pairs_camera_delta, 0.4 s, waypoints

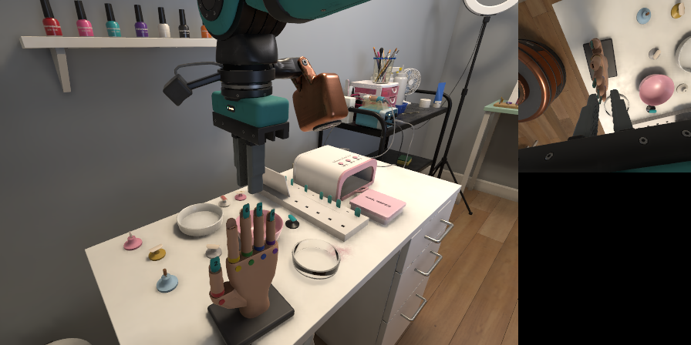R -14 12 387, 1 91 42, -59 -34 74, 18. Camera 435, -1 -91 -42

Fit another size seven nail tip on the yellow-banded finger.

position x=+35 y=-29 z=+132 rotation rx=-0.4 ry=-23.7 rz=-11.0
